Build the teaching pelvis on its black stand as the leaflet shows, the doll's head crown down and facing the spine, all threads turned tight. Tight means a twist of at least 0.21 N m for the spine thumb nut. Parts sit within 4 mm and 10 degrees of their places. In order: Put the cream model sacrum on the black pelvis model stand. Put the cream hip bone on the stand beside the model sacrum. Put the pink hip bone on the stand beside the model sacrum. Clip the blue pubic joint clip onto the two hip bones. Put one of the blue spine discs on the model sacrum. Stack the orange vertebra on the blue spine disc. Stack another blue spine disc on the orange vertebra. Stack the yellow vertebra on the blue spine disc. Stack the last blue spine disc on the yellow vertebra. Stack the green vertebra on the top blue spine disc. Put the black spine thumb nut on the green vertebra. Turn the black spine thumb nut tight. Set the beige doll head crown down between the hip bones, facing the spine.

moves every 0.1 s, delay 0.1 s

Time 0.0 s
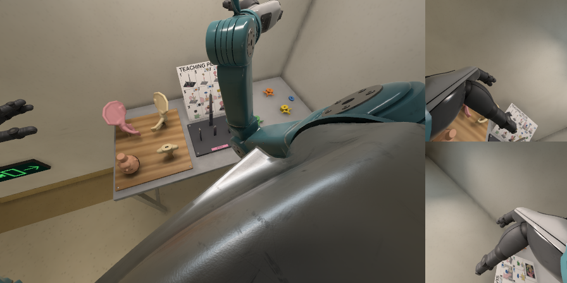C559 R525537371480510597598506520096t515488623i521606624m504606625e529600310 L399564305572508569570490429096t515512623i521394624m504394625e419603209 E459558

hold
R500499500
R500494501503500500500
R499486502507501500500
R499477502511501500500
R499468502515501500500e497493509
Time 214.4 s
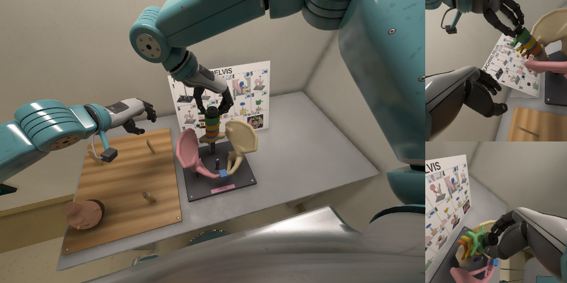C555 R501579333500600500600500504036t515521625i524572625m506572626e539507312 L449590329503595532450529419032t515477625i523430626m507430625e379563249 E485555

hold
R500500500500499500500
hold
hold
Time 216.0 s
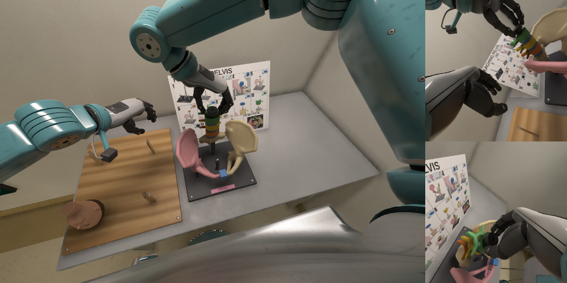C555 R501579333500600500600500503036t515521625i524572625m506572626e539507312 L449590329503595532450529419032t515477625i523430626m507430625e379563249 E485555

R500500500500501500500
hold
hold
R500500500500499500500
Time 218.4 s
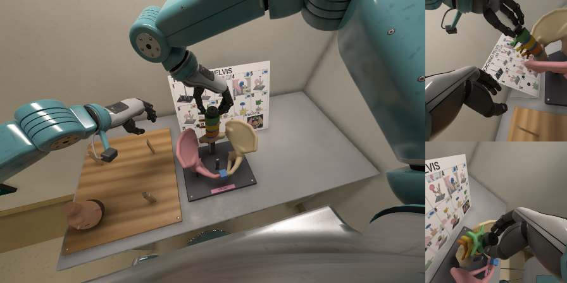C555 R501579333500600500600500503036t515521625i524572625m506572626e539507312 L449590329503595532450529419032t515477625i523430626m507430625e379563249 E485555

R500500500500501500500
hold
hold
R500500500500499500500
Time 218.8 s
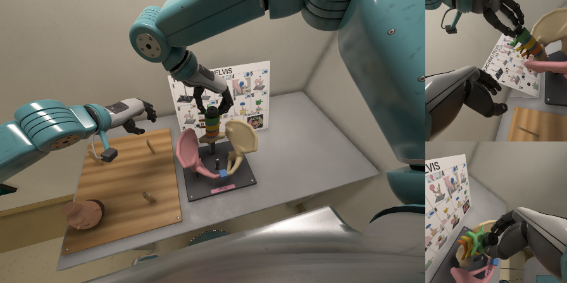C555 R501579333500600500600500503036t515521625i524572625m506572626e539507312 L449590329503595532450529419032t515477625i523430626m507430625e379563249 E485555

hold
hold
R500500500500501500500
hold
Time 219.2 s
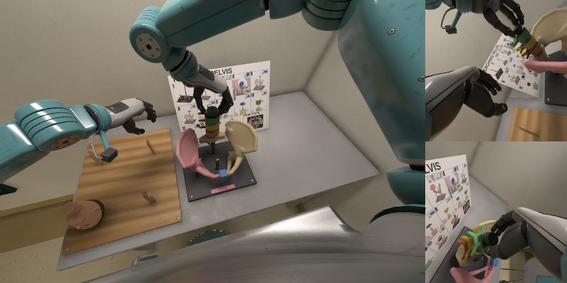C555 R501579333500600500600500504036t515521625i524572625m506572626e539507312 L449590329503595532450529419032t515477625i523430626m507430625e379563249 E485555

hold
R500500500500499500500
hold
hold
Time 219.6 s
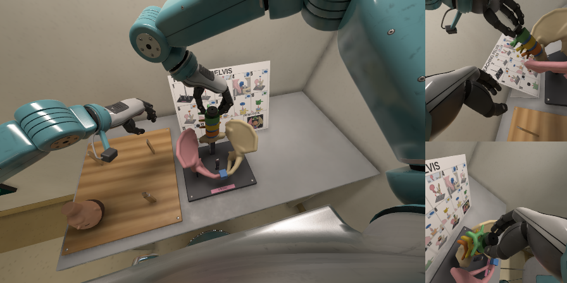C555 R501579333500600500600500503036t515521625i524572625m506572626e539507312 L449590329503595532450529419032t515477625i523430626m507430625e379563249 E485555

R500500500500501500500
hold
hold
R500500500500499500500
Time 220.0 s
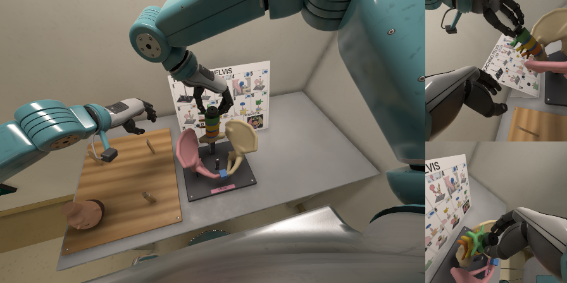C555 R501579333500600500600500503036t515521625i524572625m506572626e539507312 L449590329503595532450529419032t515477625i523430626m507430625e379563249 E485555

hold
hold
R500500500500501500500
Re498497498
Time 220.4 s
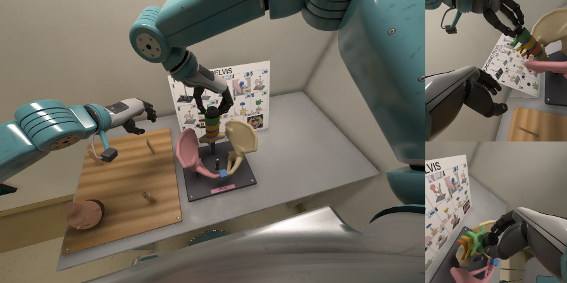C555 R501579333500600500600500504036t515521625i524572625m506572626e539507312 L449590329503595532450529419032t515477625i523430626m507430625e379563249 E485555

hold
hold
R500500500
hold
R500500500500499500500
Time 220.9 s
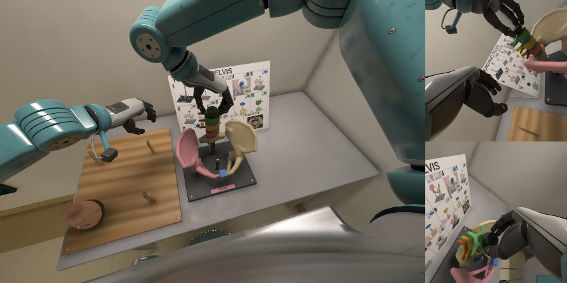C555 R501579333500600500600500503036t515521625i524572625m506572626e538507311 L449590329503595532450529419032t515477625i523430626m507430625e379563249 E485555

hold
hold
R500500500500501500500
hold
